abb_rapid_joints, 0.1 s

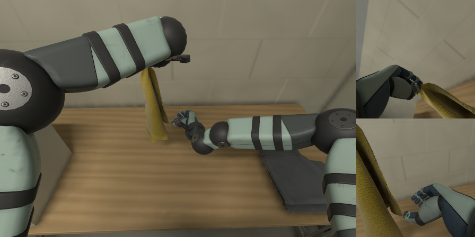R joints 108 22 58 104 24 51 25, 618 4 311, 50 70 -51, 84 -53 10, 30, tips 12 18 104, 17 61 105, 3 61 105, -11 61 102. L joints 136 -2 55 66 75 9 -4, 658 107 516, 43 20 -88, -79 -39 -47, 0, tips 10 -42 101, 19 -46 105, 1 -47 106, -11 -40 103. Torso joints 828. Base. Head 0 43. Camera 139 0 766, 73 0 -69, 0 -100 0
T_ROB_R: MoveAbsJ [108.3,22.0,58.2,104.2,23.6,50.7,24.6], vmax, fine, tool0;
T_ROB_R: g_MoveTo 30.3;
T_ROB_R: Set_thumb [12.5,18.0,104.4];
T_ROB_R: Set_index [17.4,60.7,105.2];
T_ROB_R: Set_middle [3.3,61.0,105.3];
T_ROB_R: Set_ring [-10.6,61.2,102.1];
T_ROB_L: MoveAbsJ [136.3,-2.0,55.1,65.6,75.0,9.2,-3.5], vmax, fine, tool0;
T_ROB_L: g_MoveTo 0.0;
T_ROB_L: Set_thumb [10.2,-41.8,100.6];
T_ROB_L: Set_index [18.6,-46.1,105.1];
T_ROB_L: Set_middle [1.0,-46.9,105.5];
T_ROB_L: Set_ring [-10.5,-40.2,102.6];
Set_torso [828.2];
Set_base [0.0,0.0,0.0];
Set_head [0.1,43.1];

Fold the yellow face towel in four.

T_ROB_R: MoveAbsJ [105.3,17.8,62.9,100.6,32.6,53.7,31.1], vmax, fine, tool0;
T_ROB_R: g_MoveTo 29.3;
T_ROB_R: Set_thumb [12.4,18.4,104.3];
T_ROB_R: Set_index [17.4,59.5,105.2];
T_ROB_R: Set_middle [3.3,60.3,105.3];
T_ROB_R: Set_ring [-10.6,61.7,102.2];
T_ROB_L: MoveAbsJ [136.3,-2.1,55.1,65.6,75.1,9.2,-3.5], vmax, fine, tool0;
T_ROB_L: Set_thumb [17.5,-66.9,83.8];
T_ROB_L: Set_index [15.7,-25.7,94.2];
T_ROB_L: Set_middle [4.1,-34.4,98.9];
Set_base [0.1,0.0,0.0];
